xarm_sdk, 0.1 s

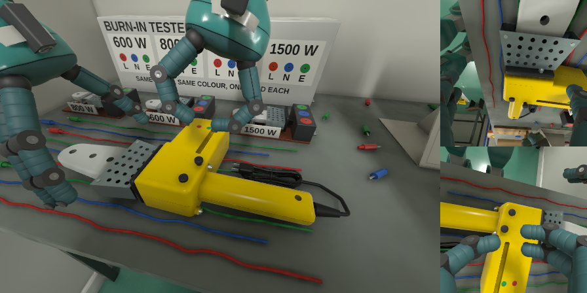R 360 90 130, -42 24 -88, -17 93 34, 21, tips 0 -23 130, 12 15 131, -12 15 131. L 320 197 112, 1 -42 -91, 100 4 -1, 126, tips 0 75 145, 12 -74 147, -12 -74 147. Base. Head 14 40. Camera 191 20 248, 75 18 -64, 23 -97 0
right.set_servo_cartesian([360.3, 89.6, 130.2, 158.9, -20.1, -162.2])
right.set_gripper_position(143)
right.move_thumb(0.0, -22.9, 129.7)
right.move_index(11.5, 15.4, 130.8)
right.move_middle(-11.5, 15.5, 130.9)
left.set_servo_cartesian([319.7, 197.3, 111.6, -179.2, 25.1, 92.5])
left.set_gripper_position(850)
left.move_thumb(0.0, 75.2, 145.3)
left.move_index(11.5, -74.0, 146.9)
left.move_middle(-11.5, -73.7, 146.8)
base.move(0.0, 0.0, 0.0)
head.move(13.6, 39.9)

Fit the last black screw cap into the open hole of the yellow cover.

right.set_servo_cartesian([360.3, 90.9, 129.9, 161.9, -16.3, -160.6])
right.set_gripper_position(109)
right.move_thumb(0.0, -17.5, 129.7)
right.move_index(11.5, 15.2, 130.8)
right.move_middle(-11.5, 15.8, 130.8)
left.set_servo_cartesian([319.7, 197.3, 111.4, -179.2, 25.1, 92.6])
left.move_thumb(0.0, 74.2, 145.9)
left.move_index(11.5, -74.1, 147.2)
left.move_middle(-11.5, -74.1, 146.7)
